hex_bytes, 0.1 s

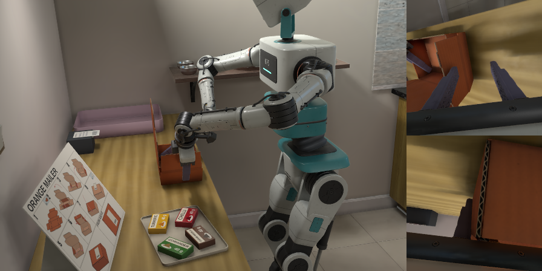R -209 728 1779, -81 58 -13, 16 0 -99, 9. L -99 655 1471, -9 82 56, 13 57 -81, 66. Base. Camera 1554, -2 34 94, 100 5 0

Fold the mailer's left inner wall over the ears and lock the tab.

800800800800800800F3680074D84F7C78037FC744800800800
